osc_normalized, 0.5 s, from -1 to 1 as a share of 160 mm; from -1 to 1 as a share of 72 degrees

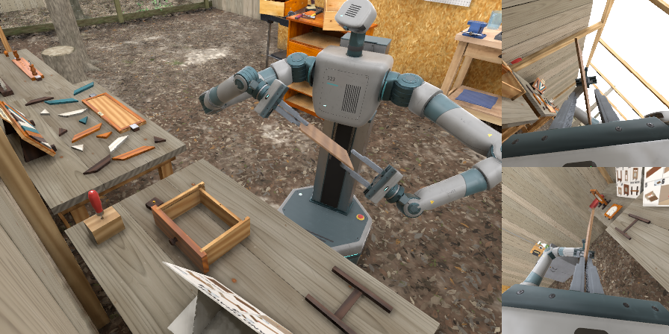R 544 -6 360, 8 92 -39, 47 -38 -80, 5. L 527 162 268, 11 -87 48, -47 38 79, 45. Base. Camera 1430 322 911, -67 -40 -62, -51 86 0

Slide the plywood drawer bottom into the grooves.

[0.000, 0.000, 0.000, 0.000, 0.000, 0.000, 1.00, 0.003, -0.003, -0.002, 0.000, 0.000, 0.000, 1.00, 0.000, 0.000, 0.000]
